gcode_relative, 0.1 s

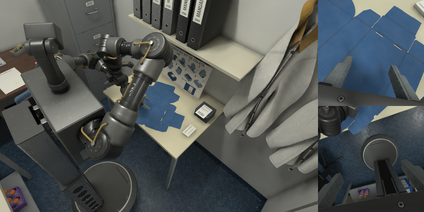R 312 59 416, 0 0 -100, 0 -100 0, 110. L 545 87 86, 53 -40 -74, -60 -80 0, 70. Base. Camera -15 -596 1138, 45 45 -77, 75 -65 5

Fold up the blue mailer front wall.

T1 G91 G1 X-1.4 Y1.4 Z-1.3 A0.2 B0.7 C-0.5 S110.0
